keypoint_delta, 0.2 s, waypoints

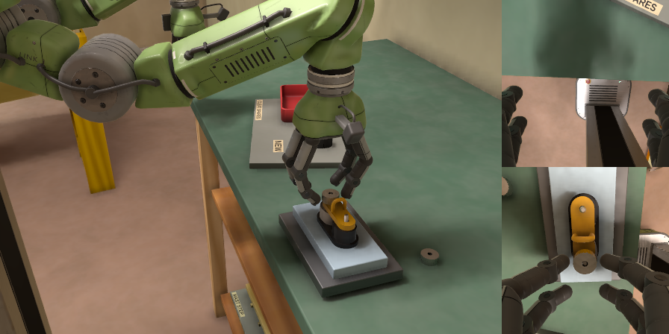R 94 407 643, 0 100 0, -96 0 -27, 31, tips 19 -24 147, 18 24 147, -18 23 147, -18 -23 146. L -142 396 1089, 0 100 0, 30 0 -95, 126, tips 18 74 147, 18 -74 147, -18 -74 147, -18 74 147. Base. Camera 491, -2 50 87, 100 3 0

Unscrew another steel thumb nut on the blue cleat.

R503500505495499499504499500t500500500i500501500m500500500r500502500 L501500500 B500500500
